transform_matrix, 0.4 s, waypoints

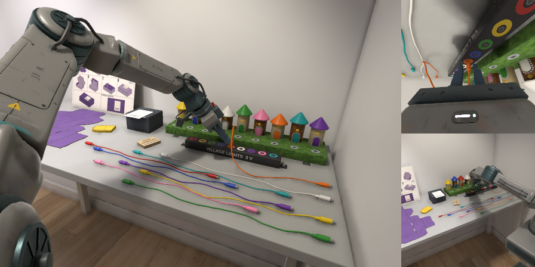R 716 -134 916, 21 -60 -77, 94 34 0, 22. Base. Camera -2 -196 1228, 90 19 -38, 22 -98 3
matrix: -0.262 0.941 0.215 0.716 0.728 0.339 -0.596 -0.134 -0.634 0.000 -0.774 0.916; gripper: 0.022
base: 0.000 0.000 0.000

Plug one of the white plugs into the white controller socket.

matrix: -0.521 0.803 0.290 0.680 0.702 0.596 -0.390 -0.143 -0.486 0.000 -0.874 0.951
